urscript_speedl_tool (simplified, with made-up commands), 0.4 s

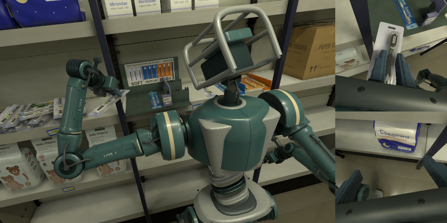R 492 803 786, -34 77 55, 85 0 52, 110. L -242 274 692, 23 71 67, 95 0 -32, 17. Base. Camera 1595, -5 48 88, 100 9 0

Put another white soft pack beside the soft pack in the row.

right: speedl(in_tool([0.000, 0.000, 0.000, 0.00, 0.00, 0.00]), a=5)
right: rq_move(0)
left: speedl(in_tool([0.000, 0.000, 0.000, 0.00, 0.00, 0.00]), a=5)
left: rq_move(222)
set_base([0.000, -0.023, 0.000])
